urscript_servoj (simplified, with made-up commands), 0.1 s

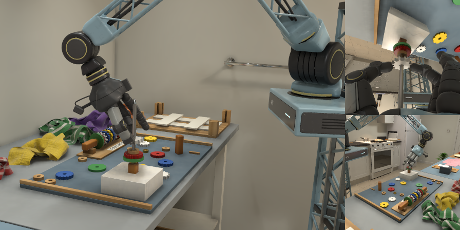R joints -44 50 -37 92 31 80 83, 614 233 939, -50 -2 -87, 3 -100 1, 41, tips 0 -36 158, 30 95 176, 0 29 160, -30 95 176. Torso joints 509. Camera 495 1294 1243, 1 -98 -22, -100 -2 4
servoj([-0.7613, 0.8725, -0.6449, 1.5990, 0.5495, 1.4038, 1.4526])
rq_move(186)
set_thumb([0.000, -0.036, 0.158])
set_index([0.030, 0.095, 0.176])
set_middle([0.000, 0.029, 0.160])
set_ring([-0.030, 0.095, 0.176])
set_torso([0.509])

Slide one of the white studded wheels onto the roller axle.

servoj([-0.7599, 0.8975, -0.6455, 1.5999, 0.5692, 1.3882, 1.4358])
rq_move(211)
set_thumb([0.000, -0.031, 0.156])
set_index([0.030, 0.095, 0.175])
set_middle([0.000, 0.023, 0.158])
set_ring([-0.030, 0.094, 0.177])
